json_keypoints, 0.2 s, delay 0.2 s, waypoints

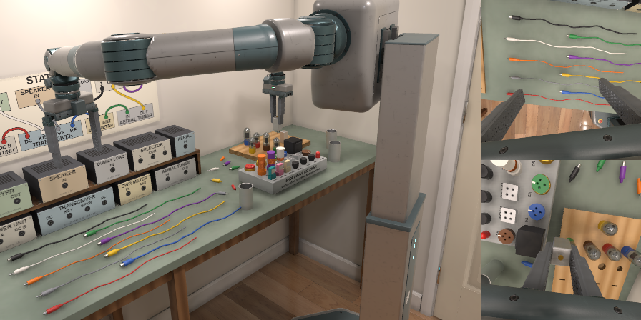R 490 -413 1009, 1 -1 -100, 98 -21 1, 29. L 653 501 1143, 0 0 -100, 0 -100 0, 128. Base. Camera -340 1255 1577, 49 -79 -37, -86 -51 -3
{"right": {"points": [488.8, -412.1, 1128.9, 466.2, -408.0, 1008.6, 513.9, -418.2, 1009.2]}, "left": {"points": [653.0, 500.9, 1262.8, 652.9, 426.9, 1142.7, 652.7, 574.9, 1142.8]}, "base": [0.0, 0.0, 0.000]}

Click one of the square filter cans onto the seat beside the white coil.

{"right": {"points": [404.6, -328.0, 1110.2, 394.5, -325.5, 990.2, 415.3, -330.3, 990.2]}, "left": {"points": [653.4, 501.8, 1262.1, 653.4, 427.9, 1142.0, 653.2, 575.9, 1142.1]}, "base": [0.3, -0.4, 0.000]}
